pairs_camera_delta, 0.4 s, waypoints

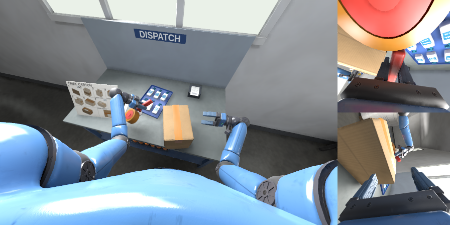R 230 38 734, -97 -10 23, -14 -55 -82, 94. L -183 -44 852, 66 33 68, -29 -72 63, 26. Base. Camera 877, 0 -53 -85

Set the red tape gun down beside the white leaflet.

R: position x=+0 y=+0 z=+0 | L: position x=-89 y=+92 z=+74 rotation rx=-0.1 ry=-19.0 rz=+14.9 grip=-26 | base forward=+0 left=+0 turn_left=+0.0
